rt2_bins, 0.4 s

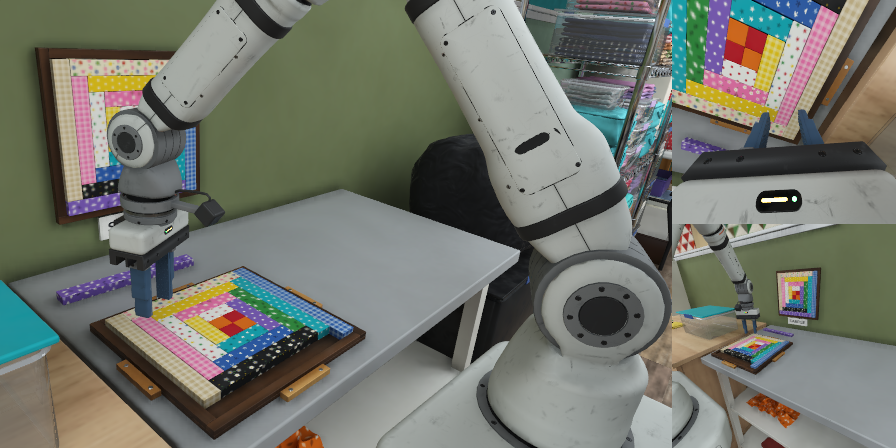R 523 229 63, 0 0 -100, -50 86 0, 40. Base. Camera -43 513 434, 61 -70 -37, -72 -69 9

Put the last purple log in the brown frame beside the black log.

0 192 105 127 127 128 219 162 128 128 128
